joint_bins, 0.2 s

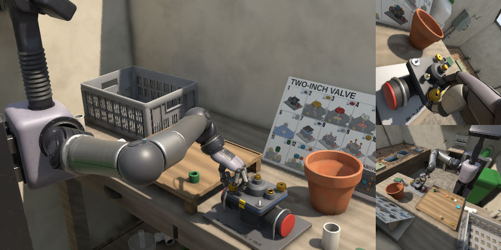R joints 154 74 27 124 66 90 -77, 429 -334 121, -1 2 -100, 50 -87 -2, 25, tips 13 20 104, 20 57 105, 5 58 105, -8 34 52. Torso joints 773. Base. Camera -179 -1133 768, 47 78 -42, 85 -53 -4

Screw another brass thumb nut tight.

119 178 158 131 124 110 24 79 128 128 128 128 129 128 128 129 128 128 128 129 129 128 128 128
